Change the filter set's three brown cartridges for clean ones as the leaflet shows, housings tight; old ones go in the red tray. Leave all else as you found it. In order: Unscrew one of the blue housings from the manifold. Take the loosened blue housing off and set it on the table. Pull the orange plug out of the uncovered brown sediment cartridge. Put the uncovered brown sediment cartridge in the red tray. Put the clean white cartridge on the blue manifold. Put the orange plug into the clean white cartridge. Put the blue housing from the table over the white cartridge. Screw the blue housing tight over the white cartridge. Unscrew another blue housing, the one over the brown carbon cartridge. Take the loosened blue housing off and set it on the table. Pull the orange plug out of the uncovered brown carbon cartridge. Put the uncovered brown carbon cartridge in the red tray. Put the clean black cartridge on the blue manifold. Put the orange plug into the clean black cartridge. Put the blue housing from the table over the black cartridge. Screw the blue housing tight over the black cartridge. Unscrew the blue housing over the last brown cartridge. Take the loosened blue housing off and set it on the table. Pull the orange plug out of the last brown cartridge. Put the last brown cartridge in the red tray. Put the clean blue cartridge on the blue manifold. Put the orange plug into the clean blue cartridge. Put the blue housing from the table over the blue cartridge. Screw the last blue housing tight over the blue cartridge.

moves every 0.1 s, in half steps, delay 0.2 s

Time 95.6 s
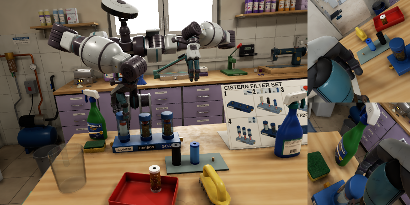C518 R458587483500600500442500582049t521521653i530591655m505590655e391498522 L547557526500600500498500600046t521475653i530409655m506409654e627519635

hold
R500500500500502500500
R500500500500504500500t501524495
R498502502500510500500
R498502502500522500500t501523496i500484497
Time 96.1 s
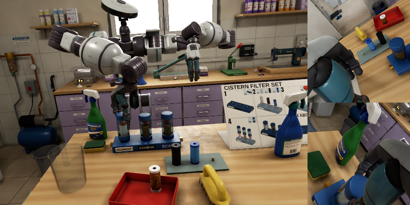C518 R458587484500600500443500582049t521521653i530591655m505590655e391499522 L547557526500600500498500600046t521475653i530409655m506409654e627519635

R498502502500538500500
R498502500500556498500
R498502500500570498500
R498502500502576500500
R498500502502576500500
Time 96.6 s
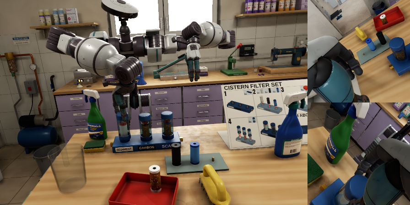C518 R458587484500600499473501596049t520521653i530591655m505590655e384503522 L547557526500600500498500600046t521475653i530409655m506409654e627519635

R498498502500576498500
R500498502500578498500
R500500502502578498500t504522496m501491497
R500502500502578498500
R500504500500578498500
